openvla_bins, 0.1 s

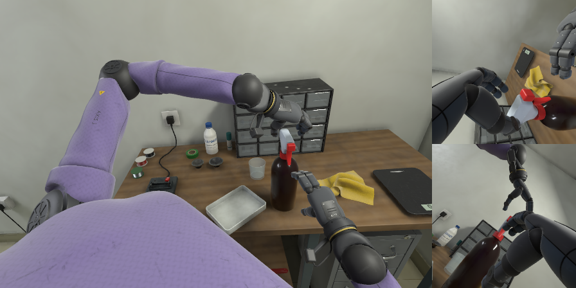R 227 131 595, -10 -3 99, -18 -98 -5, 83, tips 17 -11 104, 26 92 107, 7 92 107. L 197 -35 616, 20 45 87, -98 16 14, 50, tips 17 -7 106, 26 -73 107, 7 -73 107. Camera 626, -11 -85 -52

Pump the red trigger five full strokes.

128 128 130 128 128 128 255 128 128 128 128 128 128 128 128 128 130 132 135 128 128 128 132 128 126 128 128 131 128 128 131 128
